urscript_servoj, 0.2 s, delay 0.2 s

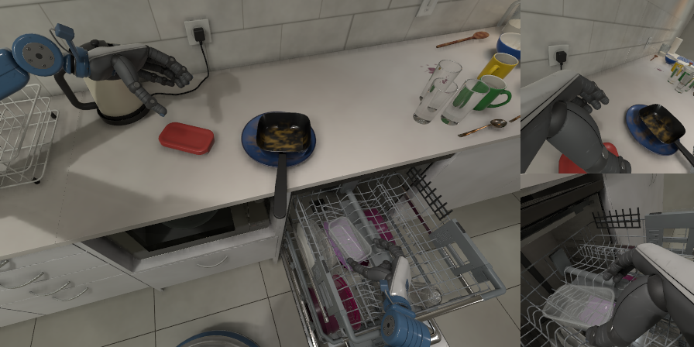R joints -3 18 -10 89 -153 25 -129, 715 -224 665, 38 65 -66, 86 -51 -1, 102, tips 21 7 177, 34 125 178, 8 135 177, -14 58 92, -31 56 82. L joints -6 71 7 110 93 -41 39, 681 438 1090, 17 -74 -65, -97 -22 0, 118, tips 21 3 176, 30 -136 178, 6 -136 178, -18 -137 173, -39 -136 151. Torso joints 445. Camera 310 -47 1533, 49 28 -83, 50 -87 0
servoj([-0.0479, 0.3202, -0.1827, 1.5584, -2.6650, 0.4412, -2.2441]) # right
rq_move(64) # right
set_thumb([0.021, 0.007, 0.177]) # right
set_index([0.034, 0.125, 0.178]) # right
set_middle([0.008, 0.135, 0.177]) # right
set_ring([-0.014, 0.058, 0.092]) # right
set_little([-0.031, 0.056, 0.082]) # right
servoj([-0.1041, 1.2382, 0.1242, 1.9271, 1.6162, -0.7118, 0.6852]) # left
rq_move(34) # left
set_thumb([0.021, 0.003, 0.176]) # left
set_index([0.030, -0.136, 0.178]) # left
set_middle([0.006, -0.136, 0.178]) # left
set_ring([-0.018, -0.137, 0.173]) # left
set_little([-0.039, -0.136, 0.151]) # left
set_torso([0.445])

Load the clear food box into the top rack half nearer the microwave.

servoj([-0.1272, 0.4371, -0.1094, 1.7862, -2.5519, 0.5378, -2.1944]) # right
rq_move(74) # right
set_middle([0.009, 0.126, 0.178]) # right
set_ring([-0.014, 0.057, 0.093]) # right
set_little([-0.030, 0.056, 0.084]) # right
servoj([-0.1070, 1.2384, 0.1270, 1.9274, 1.6164, -0.7121, 0.6848]) # left
set_thumb([0.021, 0.004, 0.176]) # left
set_little([-0.040, -0.138, 0.152]) # left
